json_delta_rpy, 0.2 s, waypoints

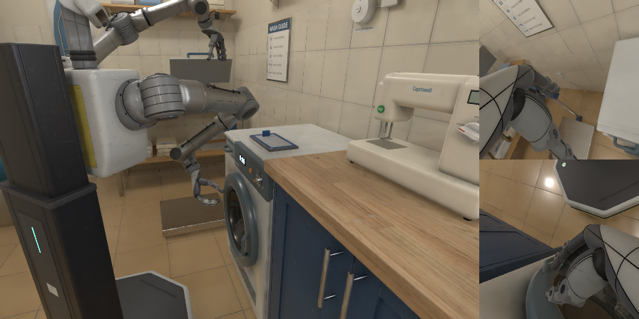R 390 -210 675, 25 -90 -34, -56 16 -81, 27, tips 14 25 135, 25 69 135, 7 69 135, -11 69 132. L 698 -39 1223, 0 0 -100, -100 0 0, 104, tips 9 10 133, 25 -112 135, 6 -113 135, -11 -113 131. Camera -444 -735 1211, 83 42 -35, 45 -89 0

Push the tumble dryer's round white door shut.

{"right": {"position": {"x": -5.4, "y": 5.6, "z": 6.0}, "rotation": {"roll": -0.3, "pitch": 0.1, "yaw": -0.4}, "grip": 0.20, "thumb": {"thumb_x": 1.3, "thumb_y": 5.6, "thumb_z": -1.0}, "index": {"index_x": -0.8, "index_y": 0.0, "index_z": 0.2}, "middle": {"middle_x": 0.0, "middle_y": 0.6, "middle_z": 0.3}}, "left": {"position": {"x": 0.4, "y": -0.7, "z": -0.2}, "rotation": {"roll": 0.0, "pitch": -0.1, "yaw": 0.0}}}
